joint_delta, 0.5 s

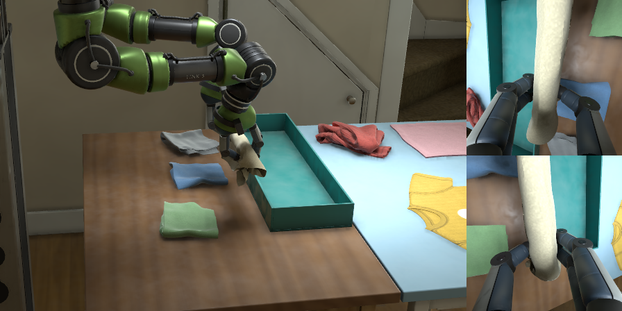R joints -13 -2 91 16 -106 8, 444 -81 144, 33 25 -91, 94 0 34, 0, tips 0 -12 145, 12 7 147, -12 2 147. L joints -17 -1 90 17 -105 12, 443 59 144, 33 -24 -91, -94 -1 -34, 0, tips 0 12 143, 12 -5 146, -12 -6 145. Torso joints 811. Base. Camera 118 -1543 788, 18 90 -39, 98 -18 4

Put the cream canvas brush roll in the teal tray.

R501500501500499499500t500505499i500495498m500494497 L501499501500499499499t500495498i500506497m500504498 B521500500
